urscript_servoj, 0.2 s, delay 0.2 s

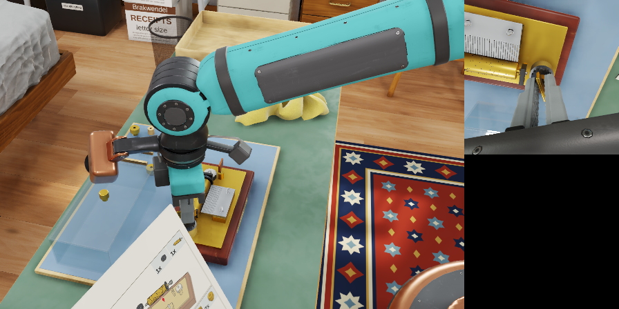R joints -19 8 103 0 69 -14, 681 210 89, 0 0 -100, -54 84 0, 9. Camera 429 679 662, 27 -71 -65, -93 -37 2
servoj([-0.3275, 0.1314, 1.8016, -0.0041, 1.2055, -0.2403])
rq_move(233)

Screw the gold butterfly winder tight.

servoj([-0.3281, 0.1324, 1.8000, -0.0057, 1.2090, 0.1426])
rq_move(255)
